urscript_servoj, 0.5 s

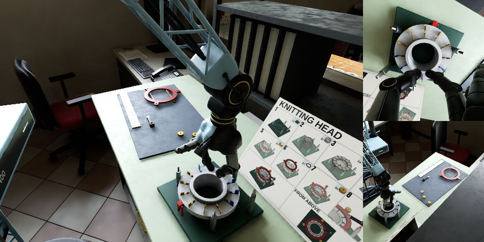R joints 33 40 31 105 -26 41 -109, 705 -93 137, 1 5 -100, -51 86 4, 8, tips 0 -17 176, 30 124 158, 0 15 178, -30 121 161. Torso joints 580. Base. Camera 476 -516 632, 23 79 -57, 96 -28 0
servoj([0.5761, 0.7037, 0.5471, 1.8393, -0.4505, 0.7206, -1.8978])
rq_move(241)
set_thumb([0.000, -0.017, 0.176])
set_index([0.030, 0.124, 0.158])
set_middle([0.000, 0.015, 0.178])
set_ring([-0.030, 0.121, 0.161])
set_torso([0.580])
set_base([0.000, 0.000, 0.0000])

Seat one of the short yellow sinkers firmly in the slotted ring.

servoj([0.5648, 0.6619, 0.5165, 1.8915, -0.4825, 0.7101, -1.8706])
set_thumb([0.000, -0.016, 0.176])
set_index([0.030, 0.125, 0.157])
set_middle([0.000, 0.014, 0.178])
set_ring([-0.030, 0.125, 0.157])
set_base([0.000, 0.000, 0.0001])
